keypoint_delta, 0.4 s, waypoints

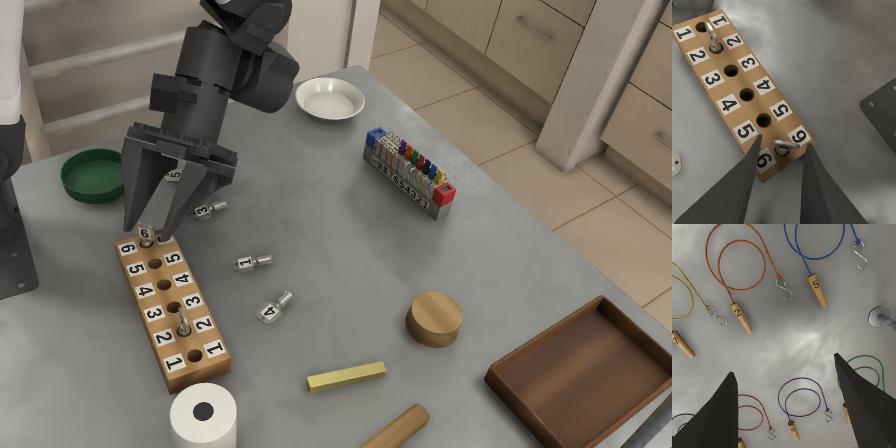R 281 391 81, -3 100 2, -44 -3 90, 75. L -124 466 430, -19 71 -68, -97 -1 26, 34. Camera 1369, 8 72 69, 99 -11 0

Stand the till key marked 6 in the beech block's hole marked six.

R500500500 L490470499522519512522510513
